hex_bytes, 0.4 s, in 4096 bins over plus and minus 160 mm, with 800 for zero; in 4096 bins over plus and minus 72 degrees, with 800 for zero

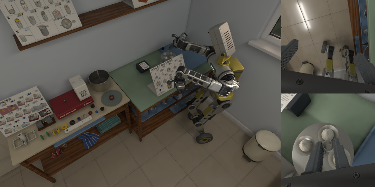R 294 1142 1618, -61 78 10, 15 -1 99, 20. L 249 989 843, 0 100 0, -12 0 99, 110. Base. Camera 2154, -2 76 64, 100 3 0

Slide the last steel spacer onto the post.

8076CE7F48327FF7BDFFF800800800800800800000800800800
